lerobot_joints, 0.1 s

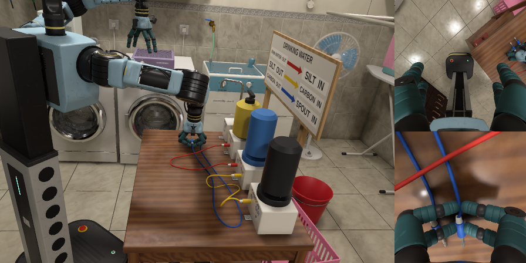R joints 85 70 -114 104 -100 63 92, 423 -345 -1, 0 0 -100, -57 82 0, 0, tips 18 -7 108, 19 8 107, -19 11 107, -19 -12 107. L joints 123 9 -96 73 -58 99 -26, 456 -7 373, 0 0 -100, 0 -100 0, 112, tips 19 66 131, 19 -66 131, -19 -66 131, -19 66 131. Torso joints 718. Base. Camera -528 -985 652, 75 49 -45, 58 -81 8
{"right_j1.pos": 85.1, "right_j2.pos": 69.6, "right_j3.pos": -114.0, "right_j4.pos": 104.0, "right_j5.pos": -99.6, "right_j6.pos": 62.5, "right_j7.pos": 92.2, "right_grip.pos": 0, "right_thumb_x.pos": 18.5, "right_thumb_y.pos": -7.3, "right_thumb_z.pos": 107.5, "right_index_x.pos": 18.6, "right_index_y.pos": 8.1, "right_index_z.pos": 107.4, "right_middle_x.pos": -18.6, "right_middle_y.pos": 11.2, "right_middle_z.pos": 107.0, "right_ring_x.pos": -18.6, "right_ring_y.pos": -11.7, "right_ring_z.pos": 107.0, "left_j1.pos": 123.1, "left_j2.pos": 9.5, "left_j3.pos": -96.3, "left_j4.pos": 73.4, "left_j5.pos": -58.4, "left_j6.pos": 98.8, "left_j7.pos": -25.5, "left_grip.pos": 100, "left_thumb_x.pos": 18.6, "left_thumb_y.pos": 66.1, "left_thumb_z.pos": 131.0, "left_index_x.pos": 18.6, "left_index_y.pos": -66.1, "left_index_z.pos": 131.1, "left_middle_x.pos": -18.6, "left_middle_y.pos": -66.1, "left_middle_z.pos": 131.1, "left_ring_x.pos": -18.6, "left_ring_y.pos": 66.1, "left_ring_z.pos": 131.0, "t1.pos": 718.2, "forward.pos": 0.0, "left.pos": 0.0, "turn_left.pos": 0.0}

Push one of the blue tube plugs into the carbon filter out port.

{"right_j1.pos": 88.4, "right_j2.pos": 81.1, "right_j3.pos": -112.7, "right_j4.pos": 113.0, "right_j5.pos": -100.3, "right_j6.pos": 67.7, "right_j7.pos": 97.0, "right_grip.pos": 0, "right_thumb_x.pos": 18.6, "right_thumb_y.pos": 4.2, "right_thumb_z.pos": 97.7, "right_index_x.pos": 18.6, "right_index_y.pos": -9.6, "right_index_z.pos": 91.2, "right_middle_x.pos": -18.6, "right_middle_y.pos": -5.6, "right_middle_z.pos": 92.6, "right_ring_x.pos": -18.6, "right_ring_y.pos": 6.1, "right_ring_z.pos": 91.8, "left_j1.pos": 123.2, "left_j2.pos": 9.6, "left_j3.pos": -96.3, "left_j4.pos": 73.6, "left_j5.pos": -58.4, "left_j6.pos": 98.7, "left_j7.pos": -25.3, "left_grip.pos": 100, "left_thumb_x.pos": 18.6, "left_thumb_y.pos": 66.1, "left_thumb_z.pos": 131.0, "left_index_x.pos": 18.6, "left_index_y.pos": -66.1, "left_index_z.pos": 131.1, "left_middle_x.pos": -18.6, "left_middle_y.pos": -66.1, "left_middle_z.pos": 131.1, "left_ring_x.pos": -18.6, "left_ring_y.pos": 66.1, "left_ring_z.pos": 131.0, "t1.pos": 718.3, "forward.pos": 0.1, "left.pos": -0.2, "turn_left.pos": 0.0}
